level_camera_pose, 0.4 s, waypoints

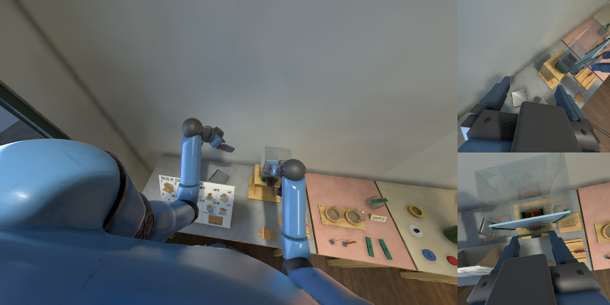R 235 648 374, 6 88 47, 99 0 -14, 63. L -14 569 495, 54 77 34, 53 0 -85, 94. Base. Camera 1003, 0 79 61, 100 0 0
R559662344506588547599500486063 L496642374554577534553500415094 B500500500

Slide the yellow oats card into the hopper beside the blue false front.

R559663344506589546599500486078
